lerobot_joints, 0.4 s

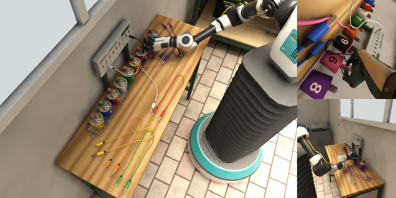R joints -20 42 87 -66 -34 32, 404 -564 96, 31 -94 -17, 95 31 -3, 0, tips 16 36 107, 18 57 109, 7 45 63, -10 44 56, -22 41 51. Torso joints 429. Base. Camera 801 312 1064, -21 -46 -86, -91 42 -1
{"j1.pos": -19.9, "j2.pos": 41.7, "j3.pos": 86.9, "j4.pos": -66.5, "j5.pos": -34.0, "j6.pos": 32.3, "grip.pos": 0, "thumb_x.pos": 15.6, "thumb_y.pos": 35.8, "thumb_z.pos": 106.6, "index_x.pos": 18.2, "index_y.pos": 57.4, "index_z.pos": 109.3, "middle_x.pos": 6.6, "middle_y.pos": 45.0, "middle_z.pos": 62.9, "ring_x.pos": -10.0, "ring_y.pos": 43.6, "ring_z.pos": 55.9, "little_x.pos": -22.3, "little_y.pos": 41.4, "little_z.pos": 50.7, "t1.pos": 429.2, "forward.pos": 0.0, "left.pos": 0.0, "turn_left.pos": 0.0}

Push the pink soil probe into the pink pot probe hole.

{"j1.pos": -18.5, "j2.pos": 39.9, "j3.pos": 83.1, "j4.pos": -71.5, "j5.pos": -32.2, "j6.pos": 36.2, "grip.pos": 0, "thumb_x.pos": 21.8, "thumb_y.pos": 64.4, "thumb_z.pos": 84.7, "index_x.pos": 25.6, "index_y.pos": 29.2, "index_z.pos": 85.3, "middle_x.pos": 6.6, "middle_y.pos": 44.9, "middle_z.pos": 63.0, "ring_x.pos": -10.2, "ring_y.pos": 43.8, "ring_z.pos": 55.3, "little_x.pos": -22.0, "little_y.pos": 41.4, "little_z.pos": 50.8, "t1.pos": 429.0, "forward.pos": 0.0, "left.pos": 0.0, "turn_left.pos": 0.0}
